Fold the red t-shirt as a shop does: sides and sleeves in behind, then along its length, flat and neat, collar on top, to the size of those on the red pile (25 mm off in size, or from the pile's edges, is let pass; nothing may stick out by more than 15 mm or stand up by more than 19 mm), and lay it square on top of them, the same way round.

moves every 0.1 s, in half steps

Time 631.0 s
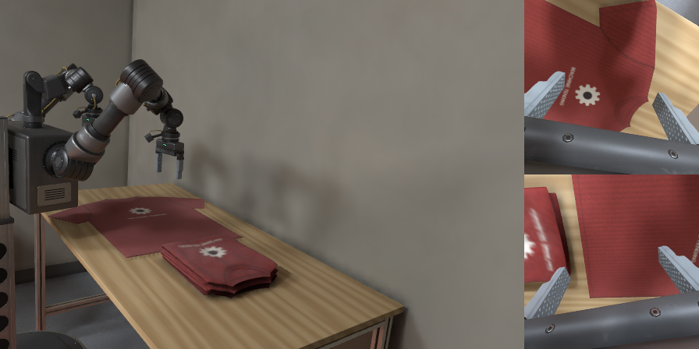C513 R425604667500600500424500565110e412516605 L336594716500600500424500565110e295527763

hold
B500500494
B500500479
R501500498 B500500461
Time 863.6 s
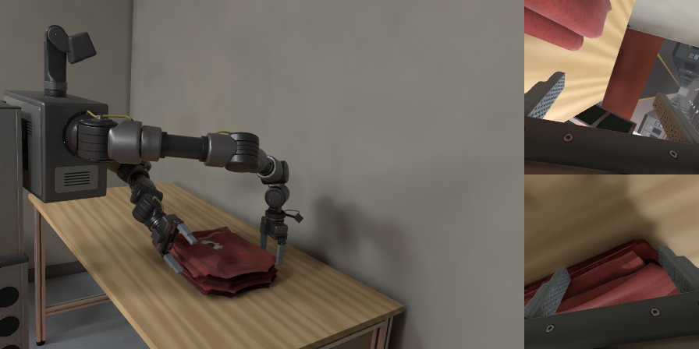C513 R526654612500600500544500410110e495558567 L463637556569543442533410473110e394599659

R503472499501506498470
R504464497500508500500
R505466498500518500500
R504474497500528500500
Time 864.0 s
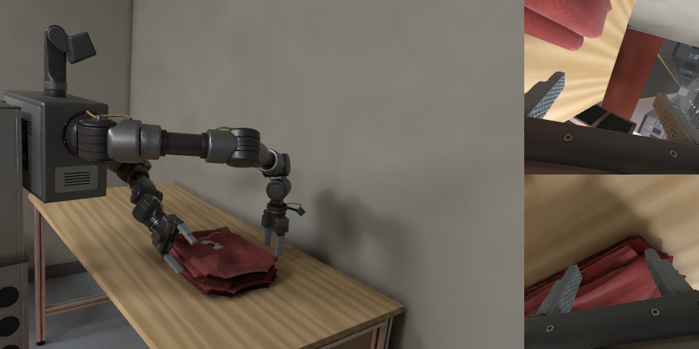C513 R527647612501600501536500407080e495554565 L463637556569543442533410473110e394599659

R502478496500532500500
R500480496500532500500
R498484495499532502500
R497486496500532500500
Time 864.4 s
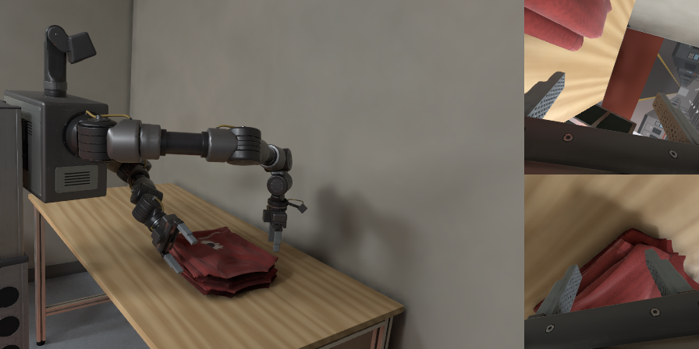C513 R527643611501600501516500401080e496553563 L463637556569543442533410473110e394599659

R497490496500532500500
R497492496500532500476e501494494
R497496496500532500500e499490497
R497498496500532500500
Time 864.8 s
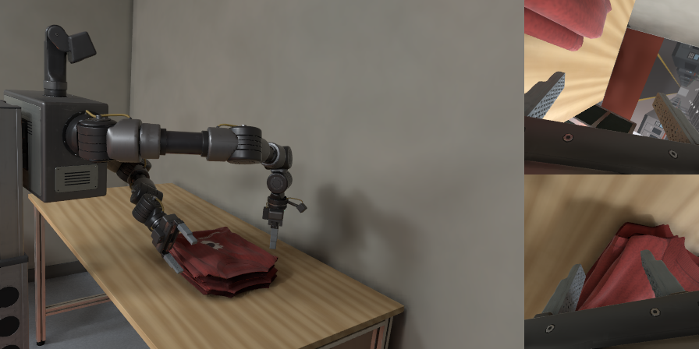C513 R527641610501600500489500401063e496552561 L463637556569543442533410473110e394599659

R497500496500532500500
R497500496500532500500e500498496
R496500495500532500500
R495500497500532500500
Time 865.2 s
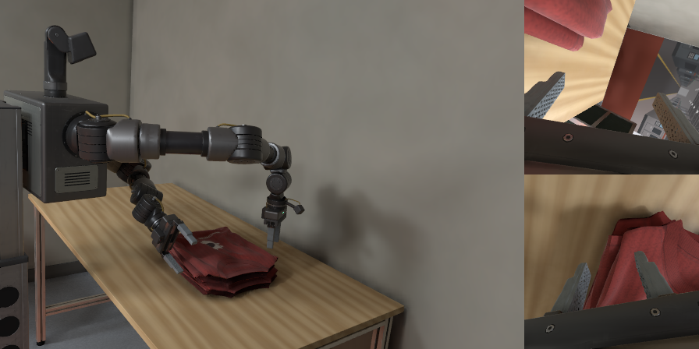C513 R526641610501600500466500406056e496552560 L463637556569543442533410473110e394599659

R495500497500532500500
R493502496500532500500e500496496
R494502494500532500500e500488496
R494502494500532500500e500490496
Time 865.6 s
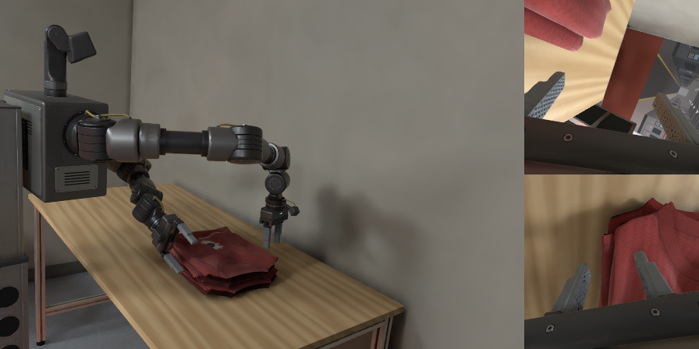C513 R525642609501600500447501415056e496551559 L463637556569543442533410473110e394599659

R493502496500532500500e501502494
R495502497500532500500
R495504497500528500500
R495504497500522500500
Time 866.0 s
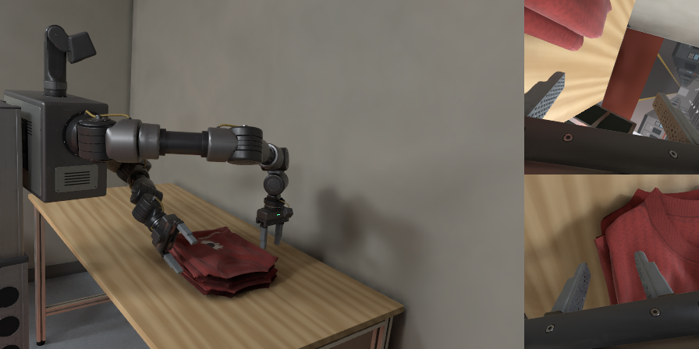C513 R524642608501600500427501432056e496552558 L463637556569543442533410473110e394599659

R495504497500516500500
R496502498500512500500e501494498
hold
hold
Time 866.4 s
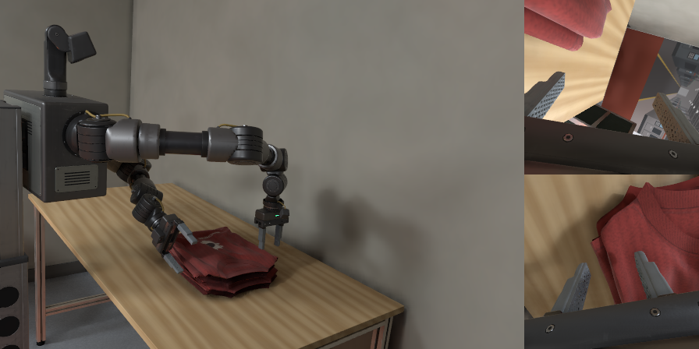C513 R523643608501600500421501439056e497551557 L463637556569543442533410473110e394599659

R498500499
hold
R500500500499500502503
hold
R499500502498500504500
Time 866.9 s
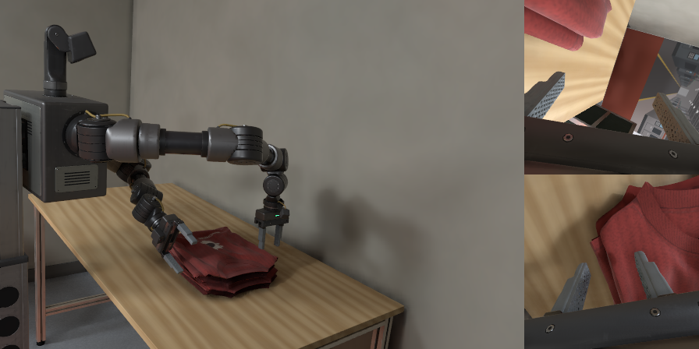C513 R523643608500600500421500439059e496552558 L463637556569543442533410473110e394599659

R500502500494500508496
R502504501492500511500
R501508503491500513500
R501512503490500515500e483508566
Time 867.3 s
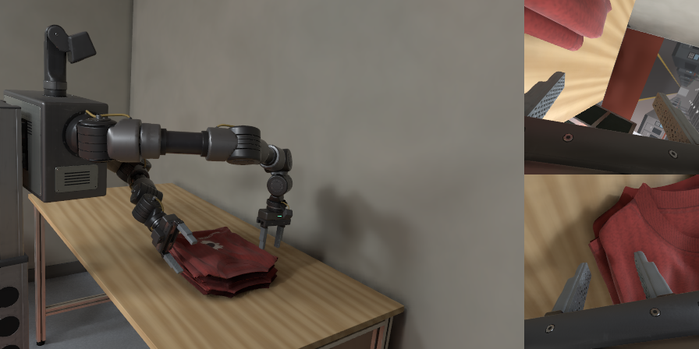C513 R523644608493600494421491439055e495553566 L463637556569543442533410473110e394599659

R499514502487500516500e476512583
R500514500487500516500
R498520499487500516500e458542595
R499520502491500513500e455554589
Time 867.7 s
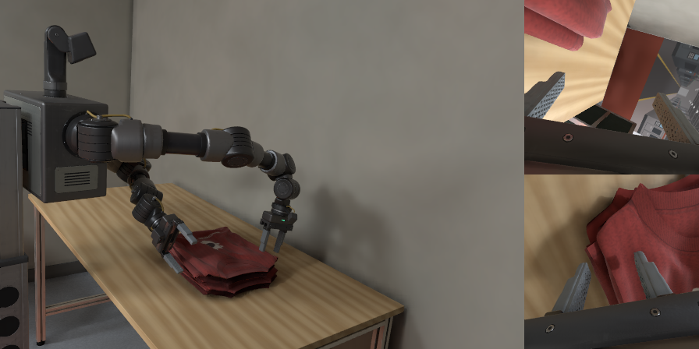C513 R523648607480597485423475441055e488558584 L463637556569543442533410473110e394599659

R502510505e472536553
R498504504499500502500e490512515
Re500500500
hold
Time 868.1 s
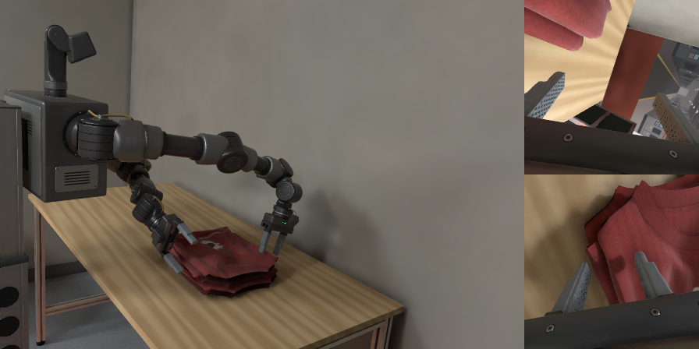C513 R523649608477596483424472441055e484563591 L463637556569543442533410473110e394599659

hold
hold
hold
R500498500
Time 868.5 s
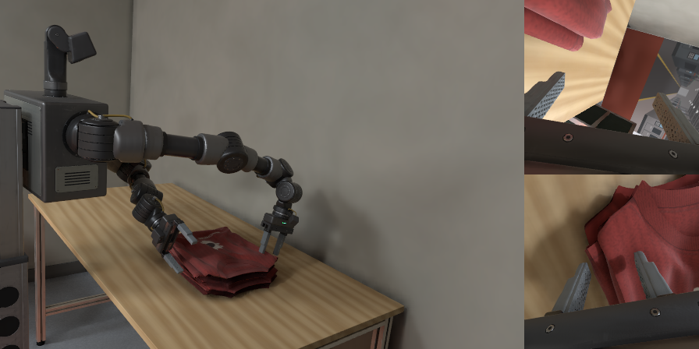C513 R523649608478596483424472441055e484563591 L463637556569543442533410473110e394599659

Re503498499 L500498500e503508504
Re505500496 L500498500e504514505
Re506502494 Le508516506
Re505504496 Le509516505
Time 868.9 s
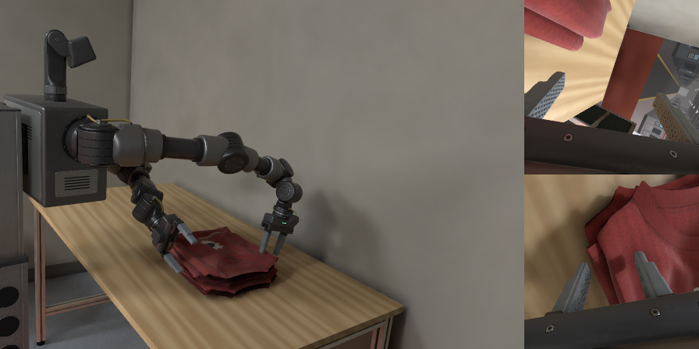C513 R523649608478596483424472441055e485563590 L463637556569543442533410473110e395601659

Re505508496 Le509518505
Re502508496 Le509518505
Re501508498 Le509516505
Re501506498 L500500500e507514504
